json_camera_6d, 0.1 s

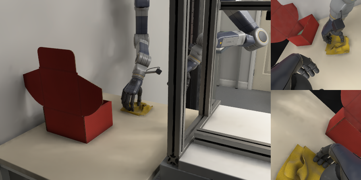R -2 82 1338, 2 94 33, -50 29 -81, 53, tips 15 10 124, 21 78 126, 4 78 125, -13 77 122, -27 79 110. L 196 -5 1223, 3 94 34, 98 -9 18, 39, tips 15 -20 124, 21 -74 125, 4 -74 125, -13 -75 122, -28 -76 109. Base. Camera 549, -3 -94 -34
{"right": {"position": [-0.002, 0.082, 1.338], "rotation": [0.865, 0.153, -0.478, -0.502, 0.293, -0.814], "gripper": 0.053, "thumb": [0.015, 0.010, 0.124], "index": [0.021, 0.078, 0.126], "middle": [0.004, 0.078, 0.125], "ring": [-0.013, 0.077, 0.122], "little": [-0.027, 0.079, 0.110]}, "left": {"position": [0.196, -0.005, 1.223], "rotation": [-0.200, -0.327, 0.923, 0.979, -0.095, 0.179], "gripper": 0.039, "thumb": [0.015, -0.020, 0.124], "index": [0.021, -0.074, 0.125], "middle": [0.004, -0.074, 0.125], "ring": [-0.013, -0.075, 0.122], "little": [-0.028, -0.076, 0.109]}, "base": [0.000, 0.000, 0.000]}

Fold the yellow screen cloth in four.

{"right": {"position": [-0.002, 0.082, 1.338], "rotation": [0.865, 0.153, -0.478, -0.502, 0.293, -0.814], "gripper": 0.045, "thumb": [0.015, 0.018, 0.124], "index": [0.021, 0.073, 0.125], "middle": [0.004, 0.076, 0.125], "ring": [-0.013, 0.072, 0.122], "little": [-0.027, 0.074, 0.110]}, "left": {"position": [0.196, -0.005, 1.223], "rotation": [-0.200, -0.328, 0.923, 0.979, -0.094, 0.179], "gripper": 0.039, "thumb": [0.015, -0.020, 0.124], "index": [0.021, -0.073, 0.125], "middle": [0.004, -0.074, 0.125], "ring": [-0.013, -0.075, 0.122], "little": [-0.028, -0.077, 0.109]}, "base": [0.000, 0.000, 0.000]}
